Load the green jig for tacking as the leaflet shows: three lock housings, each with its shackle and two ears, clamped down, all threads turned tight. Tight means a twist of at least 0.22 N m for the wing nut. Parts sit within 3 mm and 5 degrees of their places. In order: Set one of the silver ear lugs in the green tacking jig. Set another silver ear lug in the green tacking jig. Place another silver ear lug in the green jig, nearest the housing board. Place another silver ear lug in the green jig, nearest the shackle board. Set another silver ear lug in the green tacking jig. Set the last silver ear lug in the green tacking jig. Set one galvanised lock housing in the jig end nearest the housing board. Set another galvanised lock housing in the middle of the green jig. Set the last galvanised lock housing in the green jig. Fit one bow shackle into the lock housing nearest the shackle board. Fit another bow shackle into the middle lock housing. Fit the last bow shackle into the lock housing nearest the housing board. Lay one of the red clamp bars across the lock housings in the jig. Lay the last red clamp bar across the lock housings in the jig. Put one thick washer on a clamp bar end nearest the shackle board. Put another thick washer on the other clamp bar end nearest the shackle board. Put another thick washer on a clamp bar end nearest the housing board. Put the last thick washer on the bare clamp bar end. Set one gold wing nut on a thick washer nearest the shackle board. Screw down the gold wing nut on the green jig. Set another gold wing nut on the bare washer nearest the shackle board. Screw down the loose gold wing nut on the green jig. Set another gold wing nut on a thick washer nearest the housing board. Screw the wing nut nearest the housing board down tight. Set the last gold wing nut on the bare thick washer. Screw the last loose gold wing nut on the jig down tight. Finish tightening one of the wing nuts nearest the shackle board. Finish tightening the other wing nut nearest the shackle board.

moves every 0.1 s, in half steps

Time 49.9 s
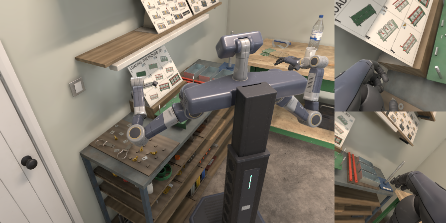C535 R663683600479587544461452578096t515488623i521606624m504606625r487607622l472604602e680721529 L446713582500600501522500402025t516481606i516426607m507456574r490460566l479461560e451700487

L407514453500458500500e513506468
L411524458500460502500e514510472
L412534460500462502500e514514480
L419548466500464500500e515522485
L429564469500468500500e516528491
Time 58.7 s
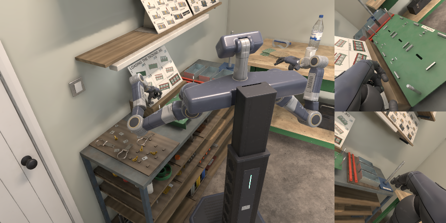C535 R663683600479587544461452578096t515488623i521606624m504606625r487607622l472604602e680721529 L464723596500600501433500426025t516481606i516425607m506457574r490460566l479461559e449701510

L428500422498512500500e500500451
L427498424498514500500e499494455
L427498424498514500500e500492459
L429498425500514500500e499488463
L429500425500514500500
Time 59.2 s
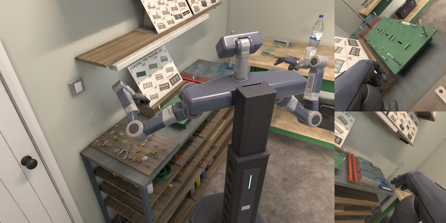C535 R663683600479587544461452578096t515488623i521606624m504606625r487607622l472604602e680721529 L445723576501600501424501435025t516481606i516425607m506457574r490460566l479461559e449700497

L427500424498512502500
L427500424498512502500
L429500425500512500500e495468473
L433510427500512500500e494458470
L436524432500510502500
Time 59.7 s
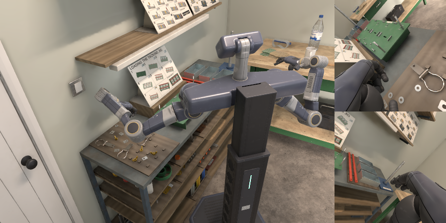C535 R663683600479587544461452578096t515488623i521606624m504606625r487607622l472604602e680721529 L425724556501600500417501444025t516481606i516425607m506457574r490460566l479461559e448694490

L448546445500510502500
L463572460498508500500
L478586475498506500500
L489588485500506502500e507526504
L495574493
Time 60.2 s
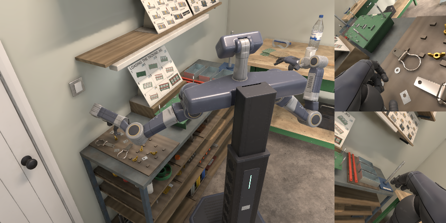C535 R663683600479588544461452579096t515488623i521606624m504606625r487607622l472604602e680721529 L418745548500600500413500450025t516481606i516425607m506457574r490460566l479461559e450698490

L499554496
L502532498
L502512498
hold
hold
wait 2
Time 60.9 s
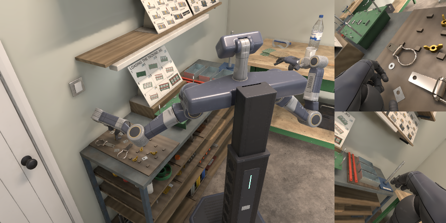C535 R663683600479588544461452578096t515488623i521606624m504606625r487607622l472604602e680721529 L418751548500600500413500450025t516481606i516425607m506457574r490460566l479461559e451701490

L500510500500502500500
L502522500
L502532500
L500534500
L500528500
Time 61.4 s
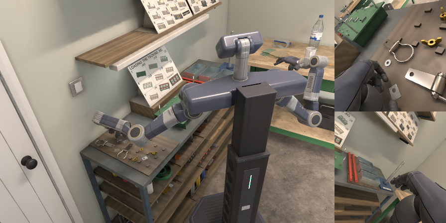C535 R663683600479588544461452579096t515488623i521606624m504606625r487607622l472604602e680721529 L418756548500600500413500451025t516481606i516425607m506457574r490460566l479461559e451704492

L502518498
L500508498
hold
hold
hold
Lt500496500i500505500
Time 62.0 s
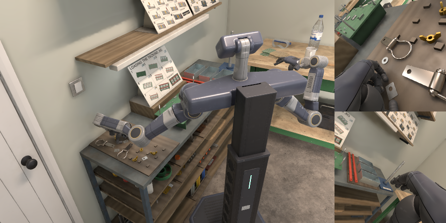C535 R663683600479588544461452578096t515488623i521606624m504606625r487607622l472604602e680721529 L417760548500600500413500451025t516481606i516425607m506457574r490460566l479461559e451705493

hold
Li501505500
Li500505500
Lt501498500i501505500
Lt501497500i501505500
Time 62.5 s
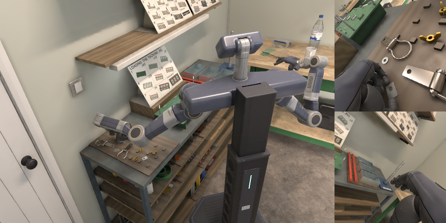C535 R663683600479588544461452578096t515488623i521606624m504606625r487607622l472604602e680721529 L417760548500600500413500451016t517476606i517433607m506457574r490460566l479461559e451705493

Lt501497500i501505500
Lt500501500i499500500
Lt500498499i500503499m500500499r500499499
Lt500494498i501505497m500500497r500500497l500500498
Lt500492498i501507497
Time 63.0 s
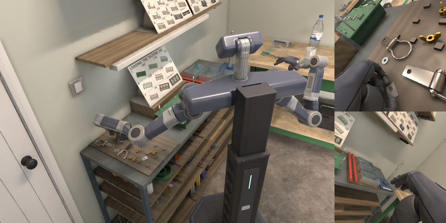C535 R663683600479588544461452578096t515488623i521606624m504606625r487607622l472604602e680721529 L417760548500600500413500451014t517475607i518434608m506457572r490460564l479461558e451705493

L502500498m500500497r500500497l501500497
L502496498t500492497i501510496m500500497r500500497
L502488498m500500497r500500497l501499498
L500476498m500500497r500500497l500500498
L500468498e493482493
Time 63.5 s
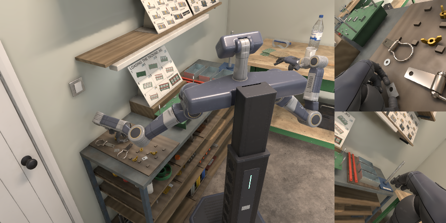C535 R663683600479588544461452579096t515488623i521606624m504606625r487607622l472604602e680721529 L418757548500600500413500451014t517475607i517434608m506457568r491460560l479460555e451704492

L506454501m500500497r500500497l500500498
L513434509
L522420521500496500500m500500497r499499498l500499498
L536416534500494500500
L550420547500492500500e495482497
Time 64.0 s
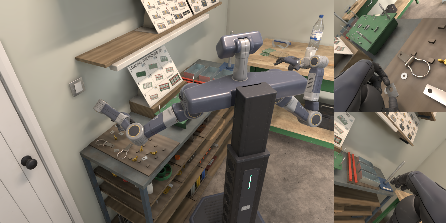C535 R663683600479588544461452579096t515488623i521606624m504606625r487607622l472604602e680721529 L423738554499600500415499448014t517475607i517434608m506457564r490460557l479460552e450699490

L560430557500490500500m500499499r500498499l500499499
L565442564500488498500
L568452569500486498500
L571462571502486500500e496498522
L573468572502486500500e495496524
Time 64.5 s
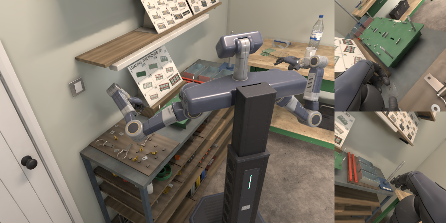C535 R663683600479588544461452579096t515488623i521606624m504606625r487607622l472604602e680721529 L442724573499600500421499438015t517475607i517434608m506456563r490458556l478459551e448697494

L573474572500484498500e494498531
L575480572500484498500e495500538
L577486574502484500500e495500544
L577492576502484500500e496498548
L575498574500486500500e498496553
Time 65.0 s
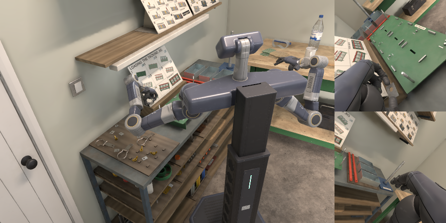C535 R663683600479588544461452579096t515488623i521606624m504606625r487607622l472604602e680721529 L460720592500600499430499428015t517475607i517434608m506456563r490458556l478459551e447696505

L575502574500486500500e501496557
L575506574502486498500e504500560
L575512574502488498500e507500565
L573522572502488500500e511500565
L571532571502490500500e515502566
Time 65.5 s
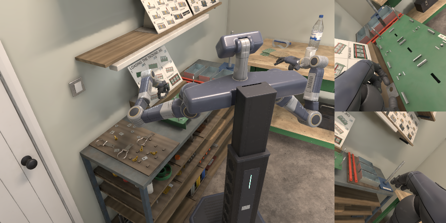C535 R663683600479587544461452579096t515488623i521606624m504606625r487607622l472604602e680721529 L482724615500600499440499420015t517475607i517434608m506456563r490458556l478459551e448695522

L565544562502492500500
L551554551502494500500
L534556533
L516552513
L504534501
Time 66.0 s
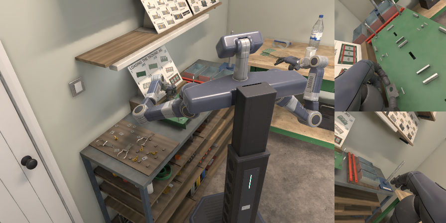C535 R663683600479588543461452579096t515488623i521606624m504606625r487607622l472604602e680721529 L493738625500600500443500418015t517475607i517434608m506456563r490458556l478459551e453701533

L498514498
hold
hold
hold
L500510498
L500520500
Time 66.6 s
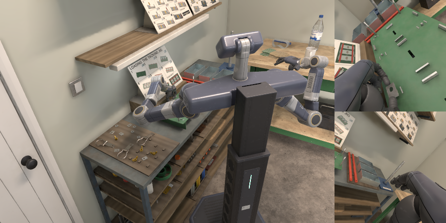C535 R663683600479587544461452579096t515488623i521606624m504606625r487607622l472604602e680721529 L493740625500600500443500418015t517475607i517434608m506456563r490458556l478459551e454702532

L500514500
hold
hold
L500508498500502500500
L500516498500504500500
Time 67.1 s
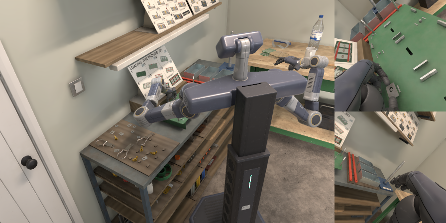C535 R663683600479587544461452578096t515488623i521606624m504606625r487607622l472604602e680721529 L493743625500600500442500419015t517475607i517434608m506456563r490458556l478459551e454704532

L500512500
hold
hold
Lt500492496i502509497m500499500r499499499
Lt500494497i501507498
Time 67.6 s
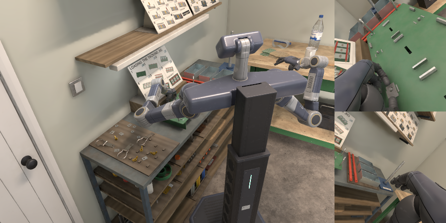C535 R663683600479587544461452578096t515488623i521606624m504606625r487607622l472604602e680721529 L493744625500600500441500419015t517475607i518434609m506455563r490458556l478459551e455704532

Lt500498499i500502499m501500500r500499500
Lt500501500i500499499m500501500r501501500
L500500498t500503500i500498499
Lt500504501i500496500
Lt499507500i499492500m500501503r500501502l500501501
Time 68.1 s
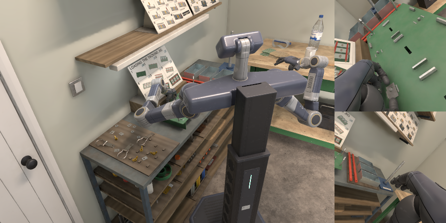C535 R663683600479587544461452579096t515488623i521606624m504606625r487607622l472604602e680721529 L493744625500600500441500419019t517478608i517431608m506456563r491458556l478459551e455705532

Lt499504499m500500506r500501506l500501503
Lm500501508r499501505
Lm500500506l501501505
Lm500500505r500500502
L498496498r500500502l500500503
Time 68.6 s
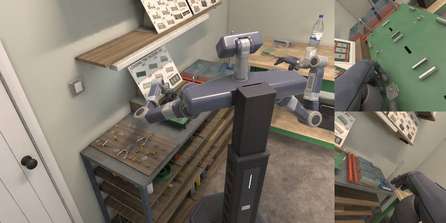C535 R663683600479587544461452579096t515488623i521606624m504606625r487607622l472604602e680721529 L493744625500600500441500419025t516481607i516426608m506457572r490460562l479461557e455705532

L498488498m500500502r500500502l500500502e495488503
L500476498r500500502l500500502
L499458496r500500502
L496440491r500500502
L486422479500492500500e483462493
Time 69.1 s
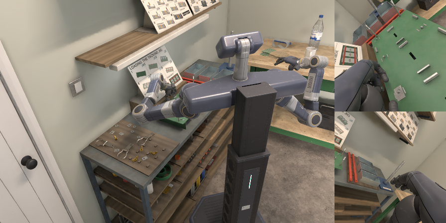C535 R663683600479587544461452579096t515488623i521606624m504606625r487607622l472604602e680721529 L492734624500600500442500419025t516481607i516426608m506457574r490460565l478460559e453700533

L476412465500484500500e476456475
L460422445500476500500e473464450
L447440430500472500500e475478430
L434458422498468500500e480490416
L428472420498464498500e487496412
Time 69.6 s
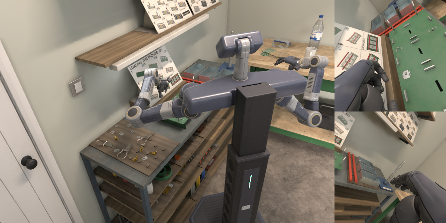C535 R663683600479587544461452578096t515488623i521606624m504606625r487607622l472604602e680721529 L480717610499600500461500408025t516481607i516426608m506457574r490460566l478460559e446692517

L424484422500460500500e494500407
L421492425500458500500e502502409
L416496428498456500500
L414498432498454500500
L411500435500454500500
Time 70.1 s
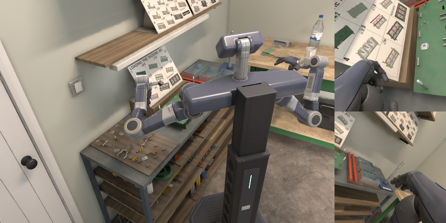C535 R663683600479587544461452578096t515488623i521606624m504606625r487607622l472604602e680721529 L456715588500600500505500400025t516481607i516426608m506457574r490460566l478460559e447694493

L408502441500454502500e514500438
L405504444500454502500e514496450
L402508448500454500500e514498458
L403516452500456500500e514506468
L405526457500458502500e513510476
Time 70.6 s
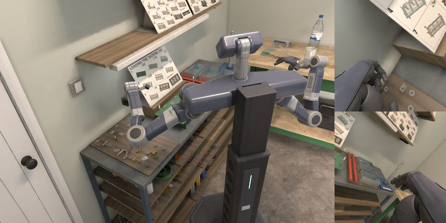C535 R663683600479587544461452578096t515488623i521606624m504606625r487607622l472604602e680721529 L432717576501600500543500410025t516481607i516426608m506457574r490460566l478460559e452695480

L408542461500460502500e512514482
L415556465500464500500
L428572471500468500500
L445586479500470502500
L464592487500476502500e518540502
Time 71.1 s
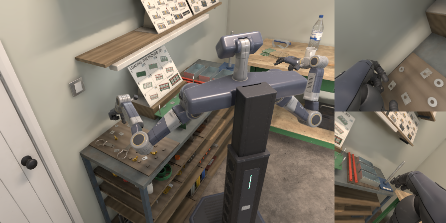C535 R663683600479587544461452578096t515488623i521606624m504606625r487607622l472604602e680721529 L410737567501600500572500430025t516481607i516426608m506457574r490460566l478460559e456703477

L479588492500484502500e518536502
L491568494
L496548497
L498524498
L502506498500500500500
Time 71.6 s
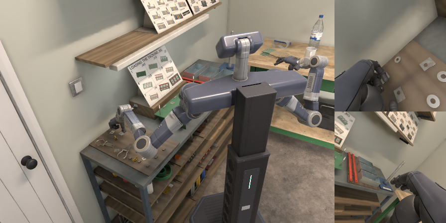C535 R663683600479588544461452578096t515488623i521606624m504606625r487607622l472604602e680721529 L408751566500600500575500434025t516481607i516426608m506457574r490460566l478460559e459710478

hold
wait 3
L500510498
L500522498
L500532498500498500500
L500534498
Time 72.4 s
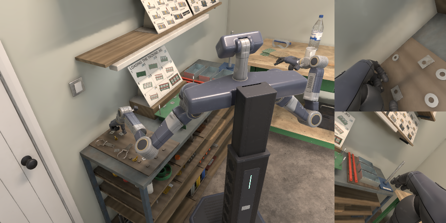C535 R663683600479587544461452578096t515488623i521606624m504606625r487607622l472604602e680721529 L408754566500600500575500434025t516481607i516426608m506457574r490460566l478460559e461712478

L500526498
L500518498
hold
L500502498
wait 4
L502500498
hold
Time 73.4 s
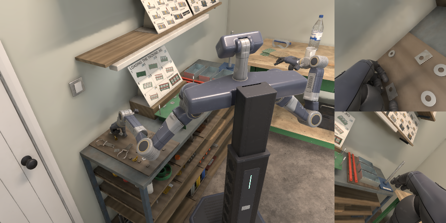C535 R663683600479587544461452578096t515488623i521606624m504606625r487607622l472604602e680721529 L408760566500600500576500434025t516481607i516426608m506457574r490460566l478460559e462714478

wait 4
Li500499500
hold
hold
Lt500495500i500505500
hold
hold
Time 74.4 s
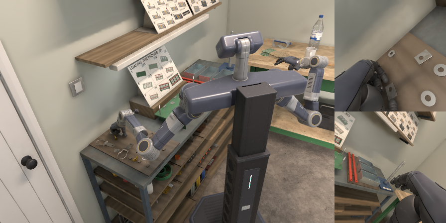C535 R663683600479587544461452578096t515488623i521606624m504606625r487607622l472604602e680721529 L408760566500600500576500434020t516478607i517429607m506457574r490460566l478460559e462714478

Li501505500
Li501505500
Lt501498500i501505500
Lt501497500i500505500
Li500502500
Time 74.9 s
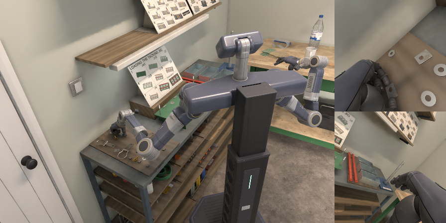C535 R663683600479587544461452578096t515488623i521606624m504606625r487607622l472604602e680721529 L408760566500600500576500434015t517475607i518435608m506457574r490460566l478460559e462714478

Lt500498499i500502499
Lt500495497i501505497m500500497r500500497l501500498
Lt500493497i501508496
Lm500500497r500500497l501500497
L500496498t500492497i502510496m500500497r500500497
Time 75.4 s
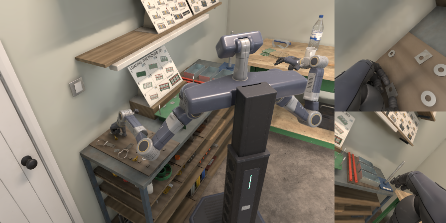C535 R663683600479587544461452578096t515488623i521606624m504606625r487607622l472604602e680721529 L408760566500600499576500434014t517474607i517434608m506457571r490460562l479460557e462714478

L500488498m500500497l500500498e495490497
L500478498m500500497r500500497l500500498e493486495
L500470498e493486496
L502456498m500500497r500499497l500499498e491482496
L504434499502502500500e485472495
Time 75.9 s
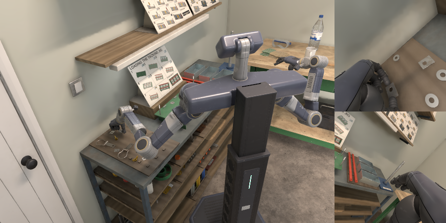C535 R663683600479588544461452578096t515488623i521606624m504606625r487607622l472604602e680721529 L408752566500600500575500434014t517475607i518434608m506457566r490459559l479460554e460711478

L508414500500506500500m500500497r500499498l500499498e481462494
L518402500500512500500e479454494
L532398502500518500500m500499498r499499498l500499498e481452492
L548404504500520500500e486458489
L566418509500524498500e489466494
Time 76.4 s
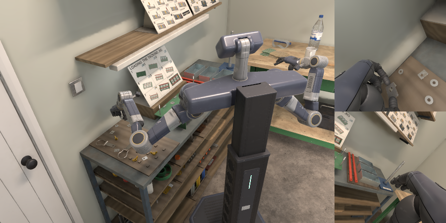C535 R663683600479588544461452578096t515488623i521606624m504606625r487607622l472604602e680721529 L417726567499600500565500424015t517475607i518434608m506456563r490458556l478458551e455699476

L585442515500526498500e492476498
L597464523500528500500e493486505
L602482532500530500500e491494513
L602492541500532498500
L599498546500532498500
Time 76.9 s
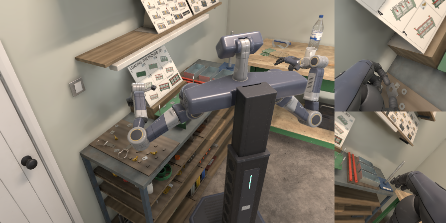C535 R663683600479587544461452578096t515488623i521606624m504606625r487607622l472604602e680721529 L443719576500600500542500409015t517475608i518434608m506456563r490458556l478458551e453696478

L596500552500534498500e482498547
L593500555500536500500e479492553
L592500559500536500500e479494565
L590500561500536498500e481494574
L587498564500536498500e484492580
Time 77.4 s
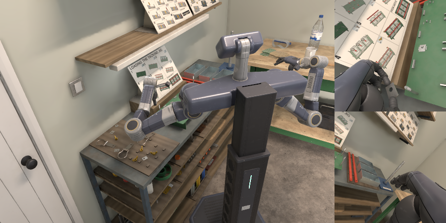C535 R663683600479588544461452579096t515488623i521606624m504606625r487607622l472604602e680721529 L468719592500600499509499400015t517475608i518434608m506456563r490458556l478458551e447695494

L584498568500536500500e489492587
L584500570502536500500e494492591
L580500571502534500500e502492594
L577498573500534498500e509490598
L575498576500532498500e517488599
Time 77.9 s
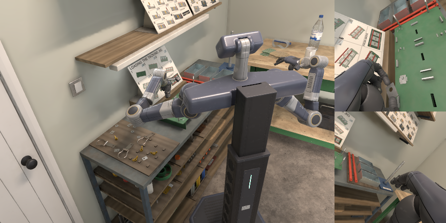C535 R663683600479587544461452578096t515488623i521606624m504606625r487607622l472604602e680721529 L490719612500600499476499403015t517475608i518434608m506456563r490458556l478458551e447692520

L572498580502530500500e523488598
L567498585502528500500e531490598
L562500588502528498500e540490596
L555504593502526498500
L545512593502522500500
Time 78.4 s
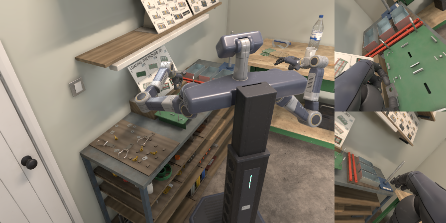C535 R663683600479587544461452579096t515488623i521606624m504606625r487607622l472604602e680721529 L507720637500600499452499412015t517475608i518434608m506456563r490458556l478458551e456689546

L535526589502518500500
L524544576502516500500t499492496r500499500
L512564553502510500500
L502572531502504500500e526526515
L498562512
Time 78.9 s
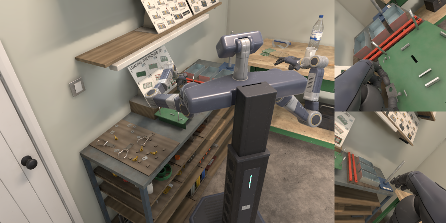C535 R663683600479587543461452579096t515488623i521606624m504606625r487607622l472604602e680721529 L512735653500600499443499418015t517474607i518434608m506456563r490457556l478458551e469692560

L496540499
L499518496
hold
L498498498
hold
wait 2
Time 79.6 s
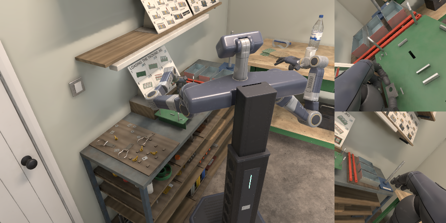C535 R663683600479587544461452579096t515488623i521606624m504606625r487607622l472604602e680721529 L512739653500600500443500418015t516474607i518434608m506456563r490457556l478458551e470695560

L496498497
hold
hold
hold
L501510496
L501520494
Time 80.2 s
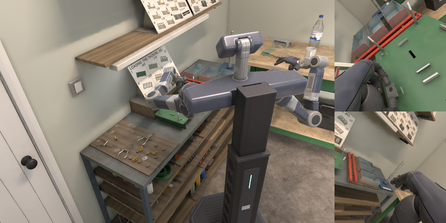C535 R663683600479587544461452579096t515488623i521606624m504606625r487607622l472604602e680721529 L512740653500600500443500418015t516474607i518434608m506456563r490457556l478458551e470696560

L501516494
hold
hold
hold
L498502500500498500500
L498508500
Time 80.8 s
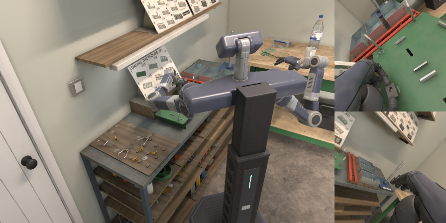C535 R663683600479587544461452578096t515488623i521606624m504606625r487607622l472604602e680721529 L512742652500600500444500417015t516474607i518434608m506456563r490457556l478458551e470697559

L498510500
L498510498
hold
hold
hold
Lt500496498i501505498
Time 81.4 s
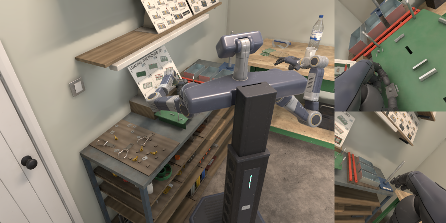C535 R663683600479587544461452579096t515488623i521606624m504606625r487607622l472604602e680721529 L512744653500600500444500417015t516474607i518434608m506456563r490457556l478458551e470698559

Lt500499500i500501500
Lt500502500i500498500
Lt500503500i500497500
Lt499505500i499495500m500500501
Lt500505500i499492500m500501505r500502503l500501501
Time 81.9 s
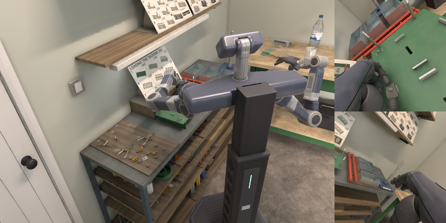C535 R663683600479587544461452579096t515488623i521606624m504606625r487607622l472604602e680721529 L512744653500600500444500417019t516478607i518431608m506456563r490457556l478458551e470698559

Lt500504499i499494499m500502507r500502506l501502505
Lt500502499m500501507r500501505l500501504
Lt500500499m500500506r500500503l500501503
Lm500499504r500500502l501501504
L500494498r500500502l501501504
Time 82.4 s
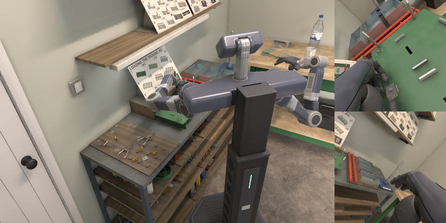C535 R663683600479587544461452579096t515488623i521606624m504606625r487607622l472604602e680721529 L512744653500600500444500417025t516481606i517425607m506457573r490459562l478461556e470698559

L500484498r500500502
L495470493r500500502
L489458485r500500502l500500501
L472456468e470482478
L454460446e454488454
